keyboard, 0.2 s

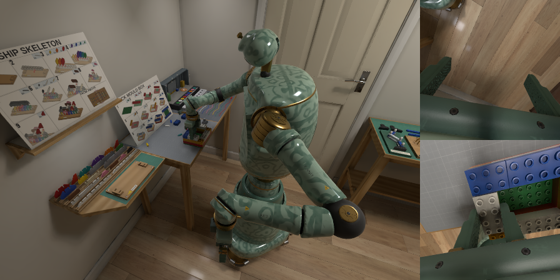R -99 724 985, -1 100 0, 35 1 94, 31. L 47 708 352, 0 100 0, -10 0 -100, 110. Base. Camera 792, 0 61 79, 100 0 0

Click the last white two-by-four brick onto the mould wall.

R> f6 x31
